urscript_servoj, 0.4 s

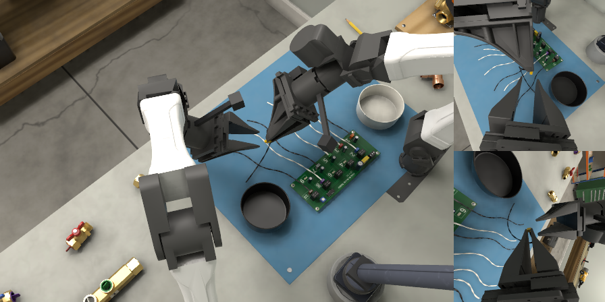R joints 24 -20 138 22 66 68, 289 -81 117, 37 61 -70, 41 56 72, 7. L joints 33 41 71 76 40 69, 313 -53 118, -50 -60 -63, -68 72 -14, 27. Camera 37 289 945, 32 -31 -90, -72 -69 -2
servoj([0.4182, -0.3542, 2.4050, 0.3872, 1.1510, 1.1794]) # right
rq_move(230) # right
servoj([0.5776, 0.7143, 1.2461, 1.3258, 0.6902, 1.2081]) # left
rq_move(163) # left

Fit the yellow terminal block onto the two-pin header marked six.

servoj([0.4323, -0.2952, 2.2556, 0.7800, 1.2173, 0.9595]) # right
rq_move(255) # right
servoj([0.5391, 0.7234, 1.2112, 1.4103, 0.7391, 1.0512]) # left
rq_move(153) # left
